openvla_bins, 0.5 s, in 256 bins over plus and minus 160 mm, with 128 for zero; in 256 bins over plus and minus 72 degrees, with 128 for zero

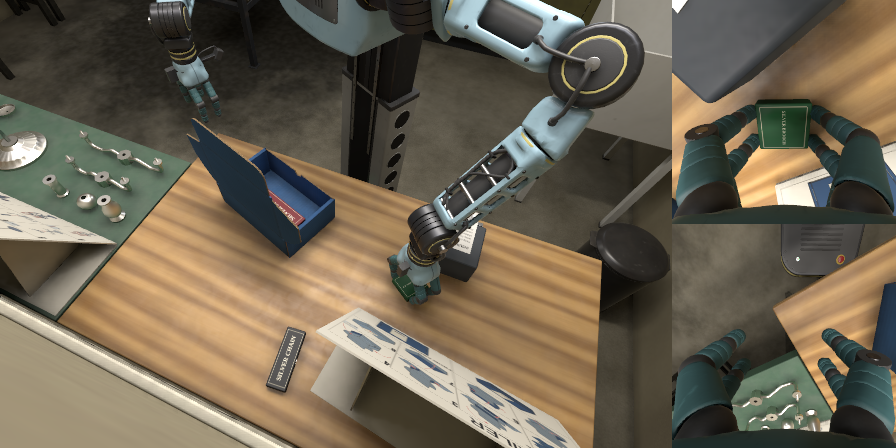R -349 -312 970, 0 54 84, 62 66 -42, 79, tips 19 -48 131, 19 47 131, -19 48 131, -19 -47 131. L 164 128 813, 0 54 84, 50 73 -47, 52, tips 19 33 131, 19 -34 131, -19 -34 131, -19 34 131. Base. Camera 776, 0 -54 -84

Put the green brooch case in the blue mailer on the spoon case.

128 128 128 128 128 128 125 128 132 128 128 123 128 128 123 128 128 133 128 91 89 111 128 139 146 85 128 128 128 128 128 128 128 128 128 128 128 128 128 128 128
